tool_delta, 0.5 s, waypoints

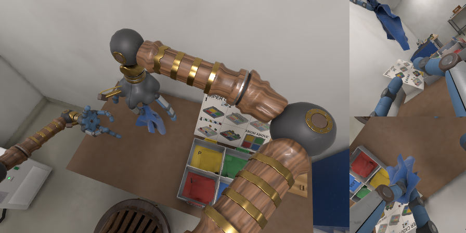R -112 591 354, -1 100 0, 31 0 95, 0, tips 0 -11 183, 116 0 177, 0 8 183, -116 0 177. L -337 850 414, 92 -26 -30, -31 0 -95, 34, tips 0 27 179, 146 0 157, 0 -27 179, -146 0 157. Base. Camera 1090, 0 88 48, 100 0 0

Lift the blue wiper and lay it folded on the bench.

R500500495500500481500t500539473i500500500m500450461r500500499 L500500513500504500499t500500500i500500500m500500500r501500500 B500500500
